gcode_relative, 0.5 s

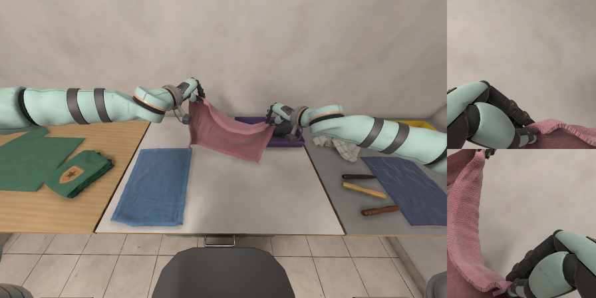R 550 -166 1088, 41 24 -88, 76 44 48, 0, tips 9 30 105, 17 37 104, 3 43 107. L 582 77 1166, 57 -31 -76, -68 35 -65, 0, tips 12 -32 105, 18 -45 106, 3 -45 106. Base. Head 0 45. Camera 107 -1 1436, 66 0 -75, 0 -100 0

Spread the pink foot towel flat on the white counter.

T1 G91 G1 X8.2 Y-59.2 Z69.7 A4.1 B-6.6 C4.1 S0.0
T2 G91 G1 X-17.8 Y-2.8 Z17.4 A0.2 B0.1 C4.6 S0.0
